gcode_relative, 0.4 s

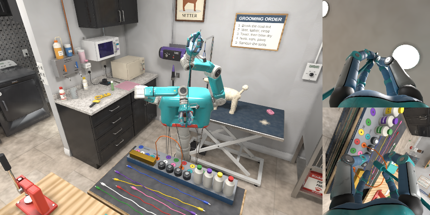R 451 -6 1233, 58 13 -80, 70 -57 42, 44, tips 0 -29 123, 29 0 123, 0 29 123, -28 0 124. L 460 28 1776, 53 21 82, -22 97 -11, 3, tips 0 0 121, 13 0 121, 0 -16 122, -7 0 123. Base. Camera 1487 -53 1923, -87 -9 -48, -10 99 -1

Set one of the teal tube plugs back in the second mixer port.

T1 G91 G1 X-0.5 Y-1.4 Z0.6 A0.0 B0.0 C0.0 S33.2
T1 M100 (thumb) 0.0 6.4 -0.2
T1 M100 (index) -6.9 0.0 0.1
T1 M100 (middle) 0.0 -5.6 -0.1
T1 M100 (ring) 7.3 0.0 0.1
T2 G91 G1 X0.0 Y0.0 Z0.0 A0.0 B0.0 C0.0 S0.0
T2 M100 (index) 0.0 -1.0 0.0
